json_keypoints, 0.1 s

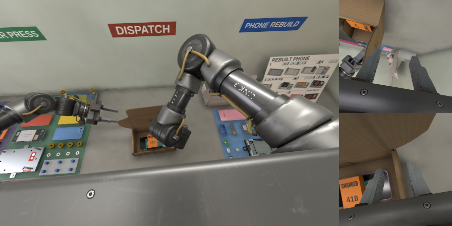R 379 -49 100, 50 2 -87, 5 -100 0, 40. L 464 239 144, 2 -82 -57, 100 5 -4, 50. Base. Head -6 60. Camera 118 -5 730, 49 -5 -87, -10 -100 0
{"right": {"points": [319.4, -52.2, 204.0, 377.3, -19.5, 99.8, 380.3, -79.1, 99.9]}, "left": {"points": [461.7, 337.3, 212.0, 498.5, 240.1, 142.6, 428.8, 236.9, 145.3]}, "base": [0.0, 0.0, 0.000], "head": [-0.098, 1.050]}

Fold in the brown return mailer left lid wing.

{"right": {"points": [318.4, -52.9, 204.3, 376.4, -20.2, 100.1, 379.4, -79.9, 100.1]}, "left": {"points": [464.3, 317.3, 212.9, 501.3, 220.6, 143.0, 431.6, 217.2, 145.6]}, "base": [0.1, 0.0, 0.000]}
